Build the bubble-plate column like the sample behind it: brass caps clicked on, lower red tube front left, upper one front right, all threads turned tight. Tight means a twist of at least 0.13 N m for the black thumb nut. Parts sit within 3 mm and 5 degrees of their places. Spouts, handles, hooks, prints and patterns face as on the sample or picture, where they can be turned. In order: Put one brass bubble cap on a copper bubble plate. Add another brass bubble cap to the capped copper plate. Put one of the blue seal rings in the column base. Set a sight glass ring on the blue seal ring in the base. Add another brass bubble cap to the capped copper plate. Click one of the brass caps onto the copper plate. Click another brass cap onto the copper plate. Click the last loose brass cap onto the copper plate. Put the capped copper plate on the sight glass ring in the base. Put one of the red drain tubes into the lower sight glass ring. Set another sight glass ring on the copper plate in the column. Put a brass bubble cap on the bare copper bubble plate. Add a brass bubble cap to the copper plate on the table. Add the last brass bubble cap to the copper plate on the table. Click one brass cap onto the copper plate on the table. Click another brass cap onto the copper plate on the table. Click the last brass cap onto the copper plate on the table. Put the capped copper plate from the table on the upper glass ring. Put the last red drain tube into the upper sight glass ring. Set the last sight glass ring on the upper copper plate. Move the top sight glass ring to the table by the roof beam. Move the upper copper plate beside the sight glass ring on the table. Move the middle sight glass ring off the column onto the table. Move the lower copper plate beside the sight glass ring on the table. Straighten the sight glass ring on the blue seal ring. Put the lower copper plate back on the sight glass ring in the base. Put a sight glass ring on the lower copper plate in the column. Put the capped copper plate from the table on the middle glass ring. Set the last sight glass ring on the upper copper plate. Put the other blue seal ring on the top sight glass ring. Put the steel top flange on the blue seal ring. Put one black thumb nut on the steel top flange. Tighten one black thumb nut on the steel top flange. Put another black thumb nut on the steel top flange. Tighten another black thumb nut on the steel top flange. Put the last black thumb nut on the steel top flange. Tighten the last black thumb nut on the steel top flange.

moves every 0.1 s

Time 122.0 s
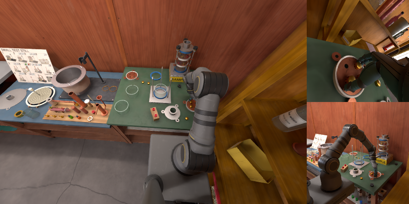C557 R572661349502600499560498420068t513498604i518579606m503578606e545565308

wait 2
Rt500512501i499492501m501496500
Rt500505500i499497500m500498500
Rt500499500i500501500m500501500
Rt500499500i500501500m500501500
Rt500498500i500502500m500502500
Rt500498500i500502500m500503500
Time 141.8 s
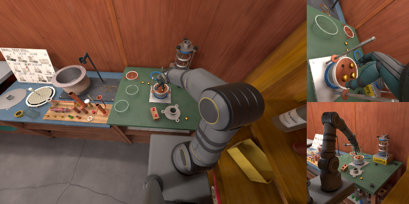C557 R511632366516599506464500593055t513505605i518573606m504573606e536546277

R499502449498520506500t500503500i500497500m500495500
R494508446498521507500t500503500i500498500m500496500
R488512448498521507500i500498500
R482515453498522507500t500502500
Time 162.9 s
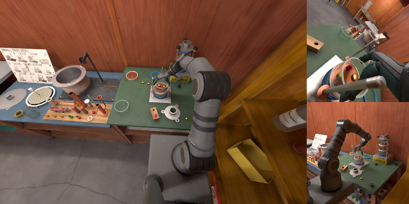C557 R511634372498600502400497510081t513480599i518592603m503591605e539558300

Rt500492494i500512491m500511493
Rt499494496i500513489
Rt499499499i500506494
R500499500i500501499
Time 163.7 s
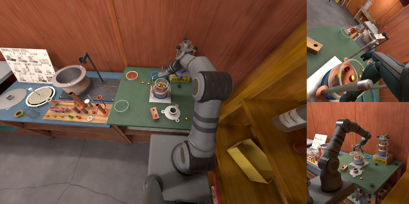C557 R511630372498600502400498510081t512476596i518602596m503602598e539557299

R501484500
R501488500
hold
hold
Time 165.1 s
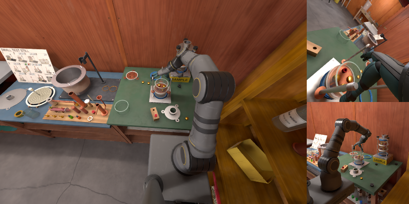C557 R511625372498600502400498510081t512477596i518601597m503600599e539556298

R504465500t500512506i500488507m500488507
R509454499499499500500t500510506i500488507m500488506
R521448497498499500500i500489505m500488503
R532450493496498500500t500504502i500489503m500488501
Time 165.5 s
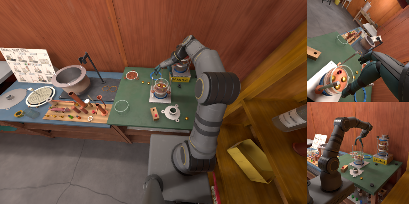C557 R513612372498600501400498509081t512488602i518589604m503588605e540554295

R544460486496498500500t500507502i500490501m500488500
R551473479495499500500t500512502i500489500m500488500
R554488470495500500500i500490500m500495500
R552501464494500500500t500509500i500496500m500495500
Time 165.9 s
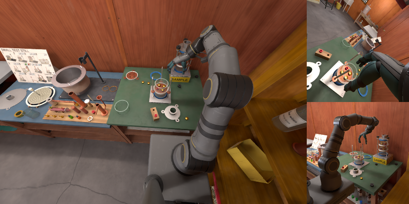C557 R532601364498600495400498508062t513499605i517574605m503574605e544552291

R546513458494501500500t500505500m500499500
R541522456494501500500i500497500m500497500
R535529454494501500500t500501500i500498500
R530534454494501500500t500504500m500499500
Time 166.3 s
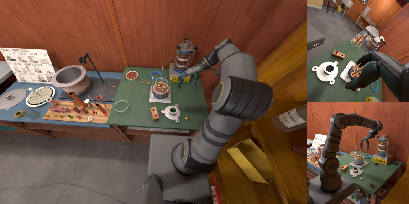C557 R547609348497599488400499509056t513503605i517572605m503571605e546549284

R525539455495501500500
R520544457495501500500t500501500
R516549461496500499500t500503500i500496500m500498500
R512552465496500499500t500501500i500499500m501500500
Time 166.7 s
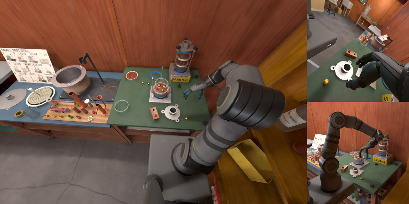C557 R554625333497599483401499510052t513506605i517570605m503571605e547547279

R509554472497499499500t500503500i500498500m500499500
R506554478497499500500t500501500i500502500m500501500
R503549486
R502541491e505509520
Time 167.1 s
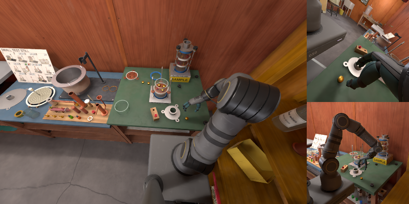C557 R556643325497598480400499509051t513508605i517571605m503571605e550549283

R501530496
R500520498
R501510500
R500504501
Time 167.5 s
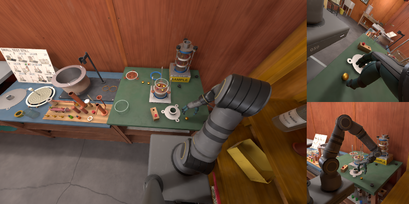C557 R556650324498598480400499509051t513507605i517571605m503571605e551551288

hold
hold
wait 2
R501499500499500500500
hold
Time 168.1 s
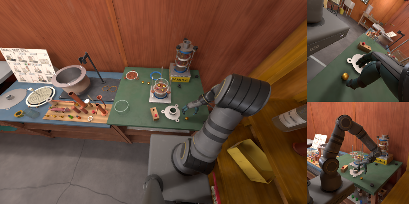C557 R556650324498598480400500509051t513507605i517571605m503571605e551551288

hold
R500500500
hold
R500502500t500502500i500498500m500497500
R500510498t500504500i500496500m500495500
R499520496i500496500m500495500
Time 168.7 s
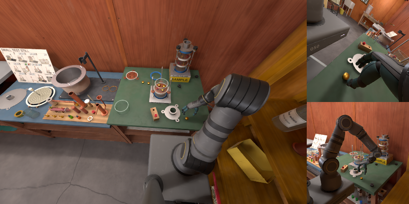C557 R556651324498598479400500509048t513509605i517570605m503569605e551551289

R499527494t500504500i500495500m500495500
R499528494t500504500i500495500m500495500
R500523495t500504500i500495500m500495500
R500517496t500504500i500495500m500495500
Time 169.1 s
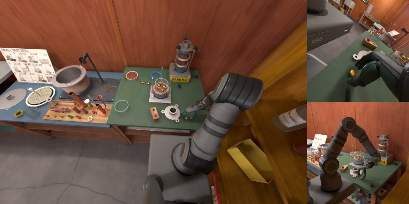C557 R555661322498598479400500510036t513514605i517563606m503562605e553555293

R500510498t500504500i500494500m500495500
Rt500505500i500494500m500495500
Rt500505500i500494500m500495500
Rt500505500i500494500m500495500
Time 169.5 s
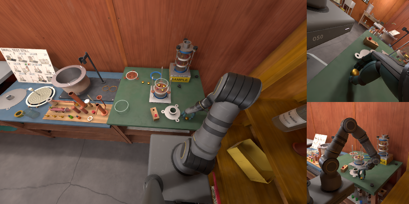C557 R555663321498598479400500509025t513519605i517556606m504556605e554556294

Rt500505500i500494500m500495500
Rt500505500i500494500m500495500
Rt500505500i500494500m500494500
Rt500502499i500498499m500499499
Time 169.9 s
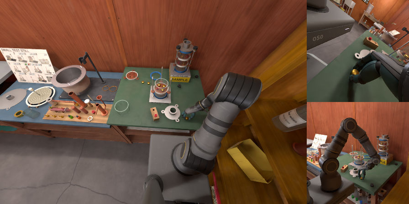C557 R555663321498598479400500509017t513521605i517551606m503552606e554555294

Rt500507498i500497498m500499499
R500499500t501512497i500495498m500498498
R500492500
R500483500i500494498m500496498
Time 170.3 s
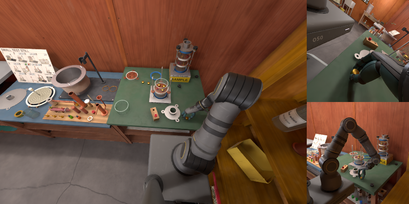C557 R555662321498598479400500509016t513524605i518551606m503553605e554555294

R501471500i500493498
R500463500
R501461500
R500464500
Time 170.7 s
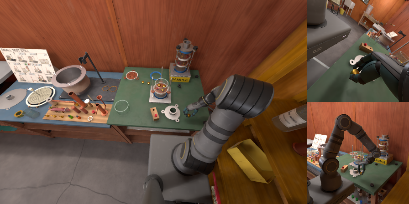C557 R555649321498598480400500509015t513524605i518550605m503553605e551550286

R501473500500500500500
R500481501
hold
R500496501
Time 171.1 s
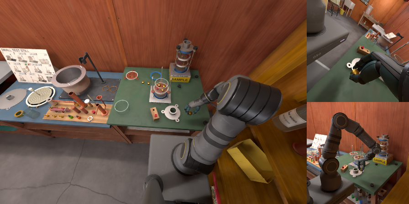C557 R555643321498598480400500509015t513524605i518550605m503553605e549548282

hold
hold
B500502500
B500509500
B500519500
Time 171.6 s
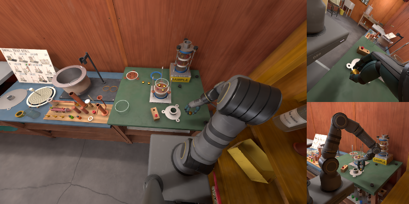C557 R554643321498598480400500509015t513524605i518550605m503553605e548548282

B500530500
B501540500
B501549499
B501557499
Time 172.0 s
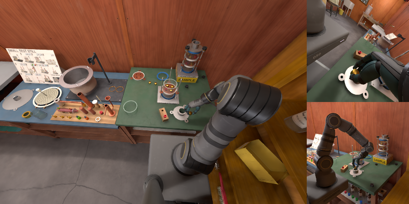C557 R554642322498598480400500509015t513524605i518550605m503553605e550547282

B501563499
B501569500
B501572500
B501574500
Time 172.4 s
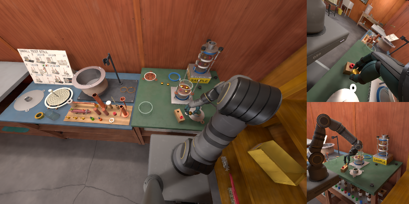C557 R557646327498598480400500509015t513524605i518550605m503553605e551551287

B501575499
B501574499
B501571499
B501566500
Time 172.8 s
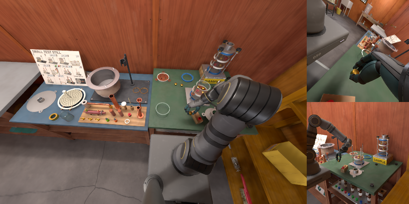C557 R559642320498598480401500511015t513524605i518550605m503553605e552547281

B501561500
B501554500
B501545499
B501536499
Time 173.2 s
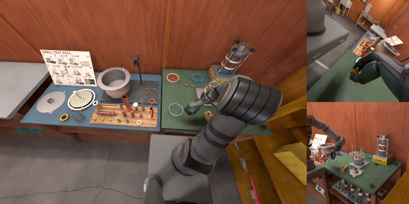C557 R556642323498598480400500508015t513524605i518550605m503553605e553547283

B500526500
B500516500
hold
hold
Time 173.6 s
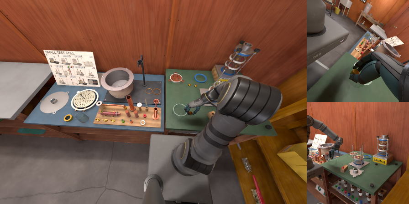C558 R558643321498598480401500510015t513524605i518550605m503553605e551548281

hold
hold
hold
R500493501500502500500
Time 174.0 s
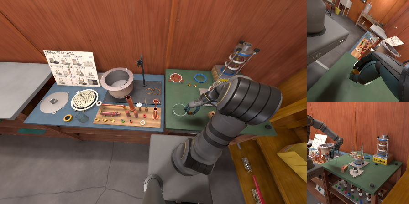C558 R558643320498598480401500510015t513524605i518550605m503553605e551548281

R501487504500504500500
R500487513500511500500
R500492524500517500500
R499499535500522500500
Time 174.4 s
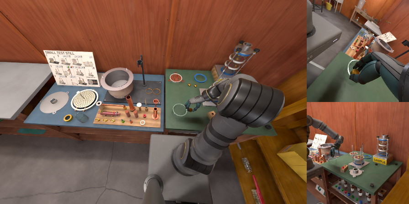C558 R557639326495598480403500525015t513524605i518550605m503553605e550548280

R499502541500523500500
R499504546500523500500
R499505548500523500500
R499506550501523500500
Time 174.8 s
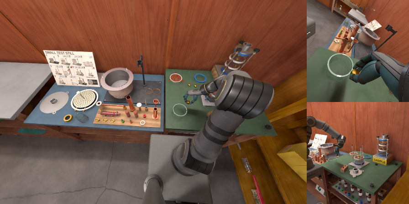C558 R557640339490598481412500547015t513524605i518550605m503553605e552550285

R499507551501523500500
R499507553501523500500
R499508553500523500500
R499508554501523500500
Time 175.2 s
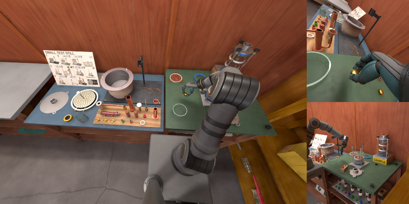C558 R556643358485598485429500570015t513524605i518550605m503553605e552554292

R499508553501523500500
R500508554501524500500
R500508553501524500500
R500509553501523500500
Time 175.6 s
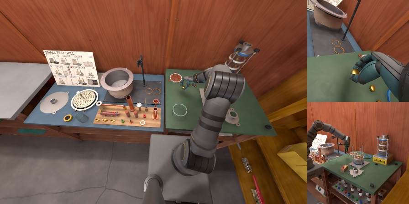C558 R556646379481598490454500589015t513524605i518550605m503553605e552559300

R499508553501523499500
R499509553500523499500
R499508552500524499500
R500509550501523500500e484527524
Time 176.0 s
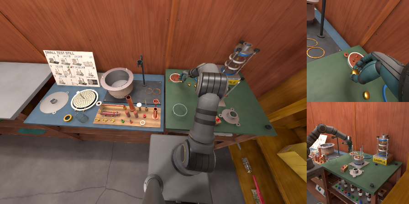C558 R556649398480598495481501598015t513524605i518550605m503553605e549567309

R500508549501523500500e482529524
R500509548501523500500
R500508546501524499500
R500509542501523499500
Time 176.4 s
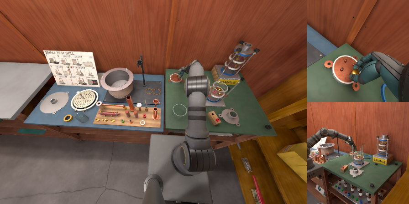C557 R555651412479598500505501600015t513524605i518550605m503553605e543577317

R499509538501522499500
R499509529501520500500
R499508520501516500500
R500504510501510500500
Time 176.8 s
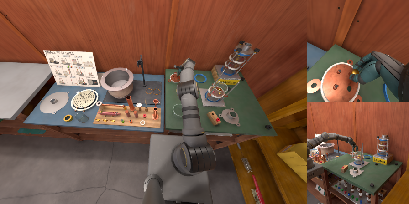C557 R554655424480598506531501595015t513524605i518550605m503553605e538590322

hold
hold
R500500500500500499500
hold
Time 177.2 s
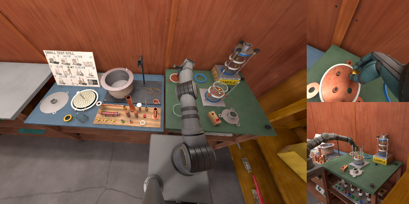C557 R554655425480598507533500594015t513524605i518550605m503553605e538591322

hold
hold
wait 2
R499504501
R497509502
